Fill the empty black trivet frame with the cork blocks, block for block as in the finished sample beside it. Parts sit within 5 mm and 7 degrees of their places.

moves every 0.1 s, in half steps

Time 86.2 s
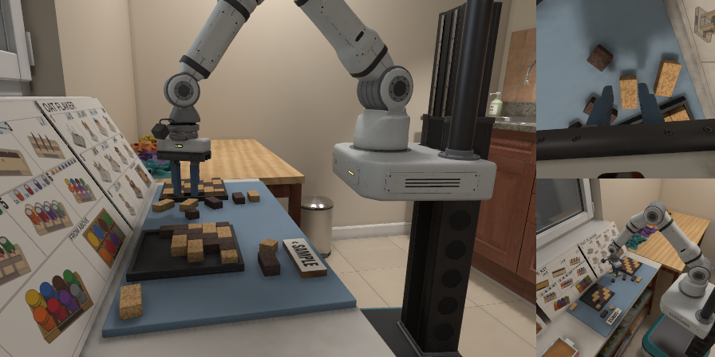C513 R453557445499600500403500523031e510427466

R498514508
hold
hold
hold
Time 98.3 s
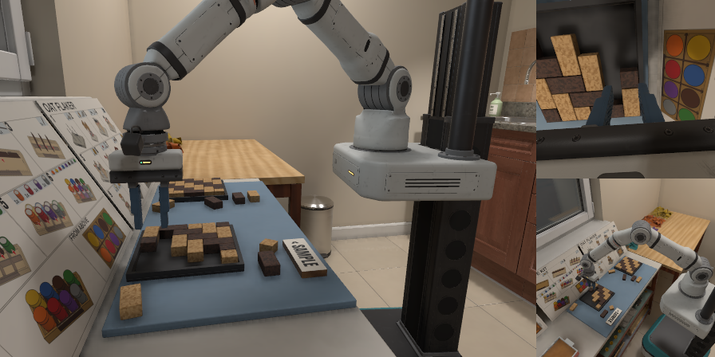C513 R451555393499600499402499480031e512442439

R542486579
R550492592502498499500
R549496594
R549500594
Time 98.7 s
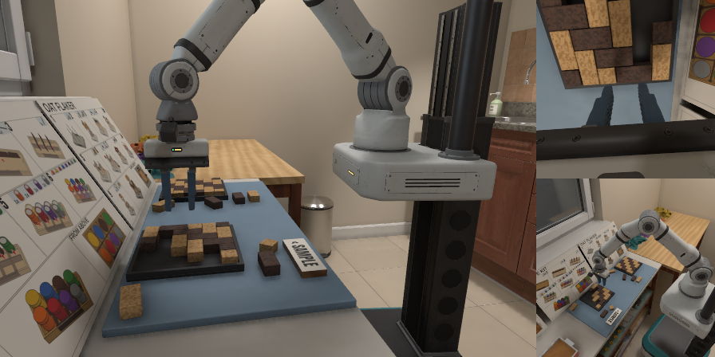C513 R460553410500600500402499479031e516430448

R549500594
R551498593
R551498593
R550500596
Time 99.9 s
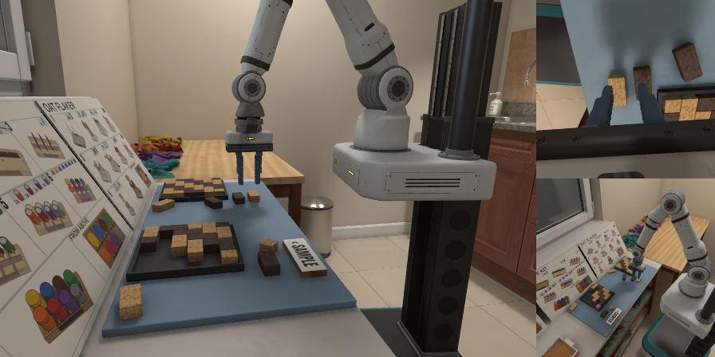C513 R490555465500600500402500478031e526411476

R515530529
R507522512
hold
hold
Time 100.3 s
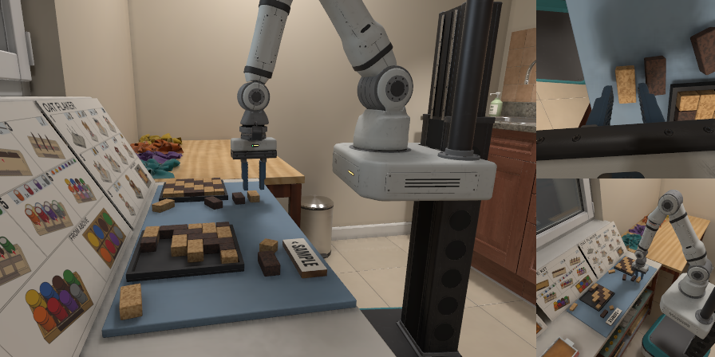C513 R492559469500600500402500478031e523413477

hold
R500508500
R500516500
R498518501
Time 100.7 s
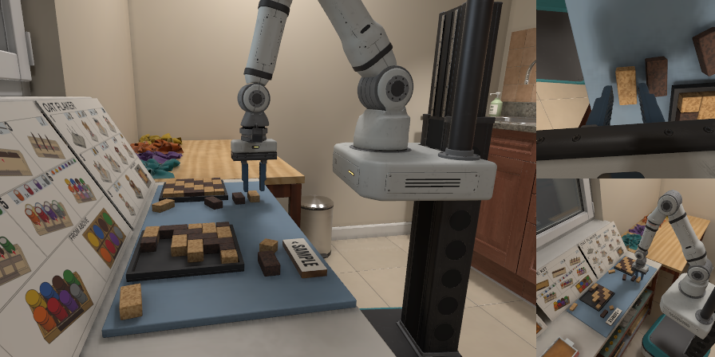C513 R492561469500600500402500478031e521414476

R497512499
R500506500
hold
hold
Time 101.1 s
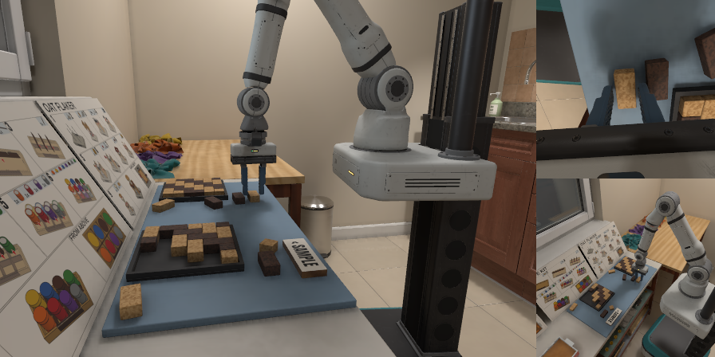C513 R492563469500600500402500478031e520415476

hold
R500500500500502500469
hold
hold
hold
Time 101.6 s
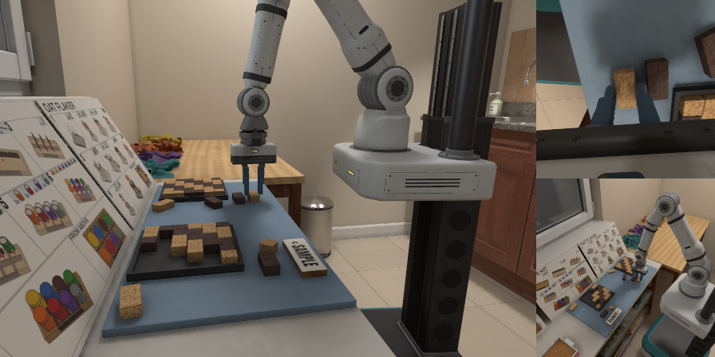C513 R492563469500600500402500479025e520415476

hold
hold
R500486500
R500460500
R499446491
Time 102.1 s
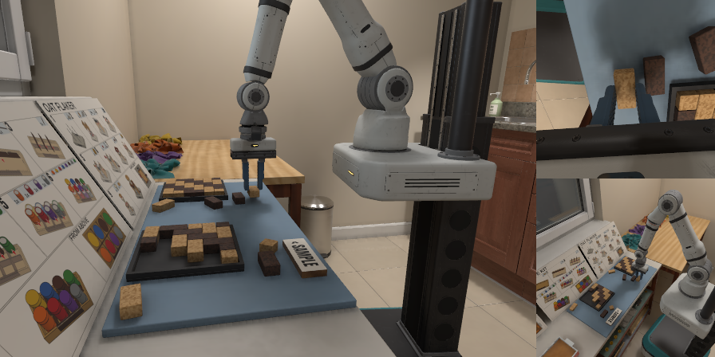C513 R491558469500600500402500479024e523413477

R497452472
R492468444
R489480418
R487488403
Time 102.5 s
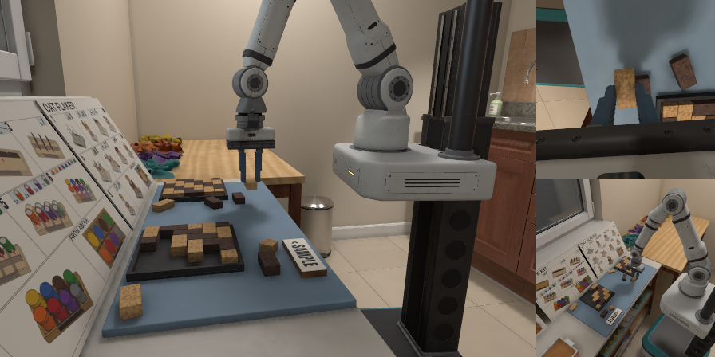C513 R490552456500600501402500479024e529410473

R485496395
R484498394498500501500
R485500393
R485500393
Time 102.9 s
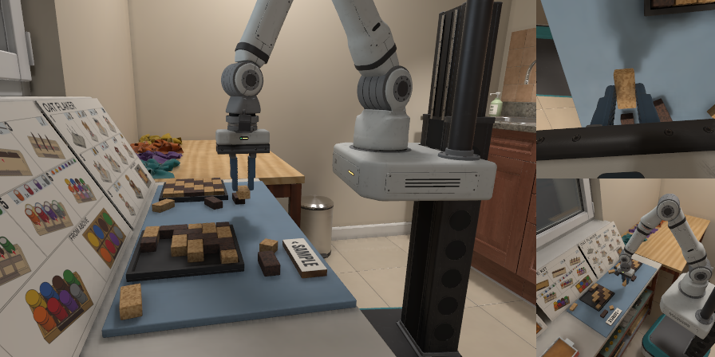C513 R487551434500600501402500479024e529413462

R485500393
R485500393
R486500394
R485500395
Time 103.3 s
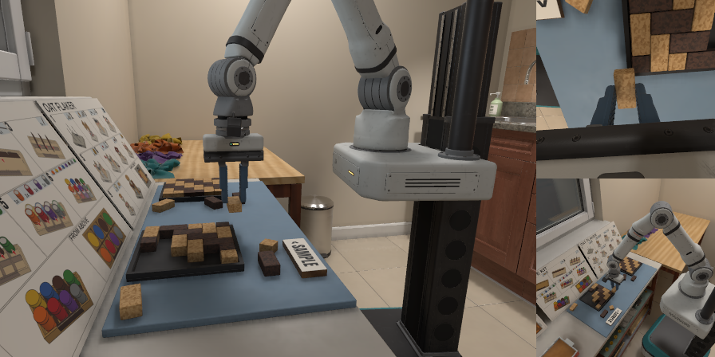C513 R483551413500600501402500479024e528418450

R484500394
R484500394
R485500393
R486504401497502499500
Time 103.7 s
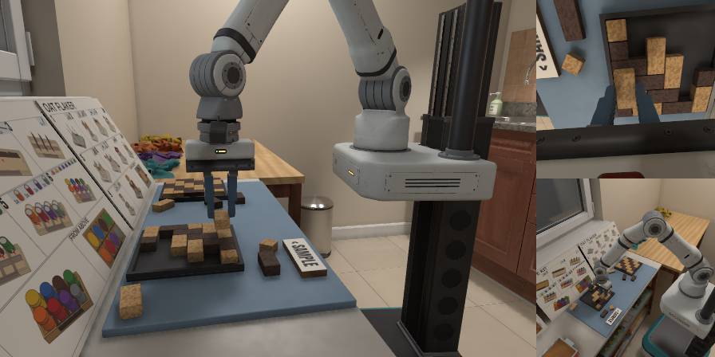C513 R480551391500600500402500479024e527426439

R489510414
R490516436
R494522459
R497520479
